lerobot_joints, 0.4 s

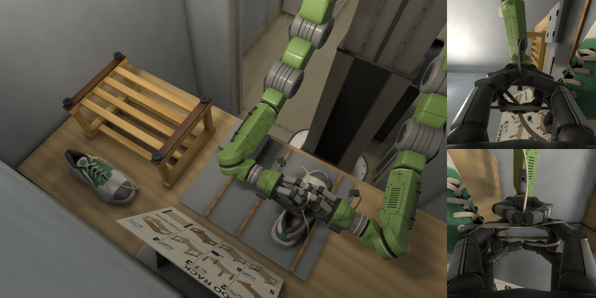R joints 1 2 40 39 126 -112 -64, 517 47 163, -2 100 0, -2 0 100, 49, tips 18 -25 138, 18 40 147, -18 9 132, -18 -6 131. L joints 10 -1 33 54 131 -123 -51, 498 21 162, 2 -100 -1, -1 1 -100, 0, tips 18 3 143, 18 -8 144, -18 -41 146, -18 32 147. Torso joints 751. Base. Camera 878 60 1024, -38 -31 -87, -57 82 -4
{"right_j1.pos": 0.8, "right_j2.pos": 1.8, "right_j3.pos": 40.0, "right_j4.pos": 39.1, "right_j5.pos": 126.2, "right_j6.pos": -112.0, "right_j7.pos": -63.6, "right_grip.pos": 39, "right_thumb_x.pos": 18.3, "right_thumb_y.pos": -24.6, "right_thumb_z.pos": 137.6, "right_index_x.pos": 18.4, "right_index_y.pos": 40.0, "right_index_z.pos": 147.1, "right_middle_x.pos": -18.4, "right_middle_y.pos": 8.6, "right_middle_z.pos": 131.6, "right_ring_x.pos": -18.4, "right_ring_y.pos": -6.0, "right_ring_z.pos": 130.9, "left_j1.pos": 10.3, "left_j2.pos": -1.2, "left_j3.pos": 33.1, "left_j4.pos": 53.9, "left_j5.pos": 131.0, "left_j6.pos": -122.8, "left_j7.pos": -51.4, "left_grip.pos": 0, "left_thumb_x.pos": 18.3, "left_thumb_y.pos": 3.1, "left_thumb_z.pos": 143.0, "left_index_x.pos": 18.4, "left_index_y.pos": -8.1, "left_index_z.pos": 143.5, "left_middle_x.pos": -18.4, "left_middle_y.pos": -40.8, "left_middle_z.pos": 146.0, "left_ring_x.pos": -18.4, "left_ring_y.pos": 31.8, "left_ring_z.pos": 147.2, "t1.pos": 751.4, "forward.pos": 0.0, "left.pos": 0.0, "turn_left.pos": 0.0}

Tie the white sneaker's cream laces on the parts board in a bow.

{"right_j1.pos": 0.7, "right_j2.pos": 1.0, "right_j3.pos": 40.4, "right_j4.pos": 39.8, "right_j5.pos": 125.8, "right_j6.pos": -111.2, "right_j7.pos": -63.8, "right_grip.pos": 43, "right_thumb_x.pos": 18.3, "right_thumb_y.pos": -25.6, "right_thumb_z.pos": 138.1, "right_index_x.pos": 18.4, "right_index_y.pos": 44.3, "right_index_z.pos": 147.0, "right_middle_x.pos": -18.4, "right_middle_y.pos": 5.1, "right_middle_z.pos": 130.4, "right_ring_x.pos": -18.4, "right_ring_y.pos": -5.1, "right_ring_z.pos": 130.2, "left_j1.pos": 10.4, "left_j2.pos": -0.5, "left_j3.pos": 32.7, "left_j4.pos": 53.1, "left_j5.pos": 131.6, "left_j6.pos": -123.7, "left_j7.pos": -51.3, "left_grip.pos": 0, "left_thumb_x.pos": 18.3, "left_thumb_y.pos": -3.9, "left_thumb_z.pos": 139.4, "left_index_x.pos": 18.4, "left_index_y.pos": 3.8, "left_index_z.pos": 138.1, "left_middle_x.pos": -18.4, "left_middle_y.pos": -44.1, "left_middle_z.pos": 146.5, "left_ring_x.pos": -18.4, "left_ring_y.pos": 35.2, "left_ring_z.pos": 147.7, "t1.pos": 751.2, "forward.pos": 0.0, "left.pos": 0.0, "turn_left.pos": 0.0}
